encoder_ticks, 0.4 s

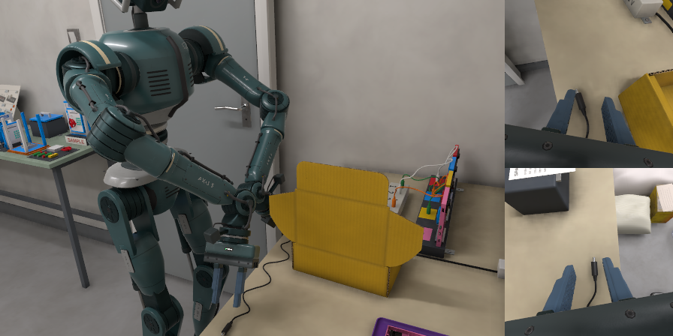R joints 80 31 -125 84 60 -75 -34, 480 -300 81, 13 -52 -84, -97 -24 0, 38. L joints 63 -1 -118 68 50 -97 -27, 437 103 48, 27 66 -70, 92 -39 -1, 37. Torso joints 498. Base. Camera 940 -861 676, -51 77 -38, 84 53 -6
2957,2401,626,3008,2729,1197,1660,38,2769,2037,704,2818,2617,947,1743,37,498,0,0,2048

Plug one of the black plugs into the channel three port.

2957,2401,626,3007,2730,1198,1659,38,2755,2024,689,2795,2605,940,1747,34,498,0,0,2048
